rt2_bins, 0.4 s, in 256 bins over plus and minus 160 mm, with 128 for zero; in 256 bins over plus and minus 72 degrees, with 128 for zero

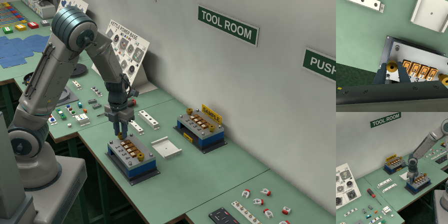R 341 -209 96, -1 0 -100, -41 -91 0, 26. Base. Camera -789 -606 943, 83 15 -53, 18 -98 0

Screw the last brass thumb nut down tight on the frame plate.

0 128 128 128 128 128 84 254 128 128 128
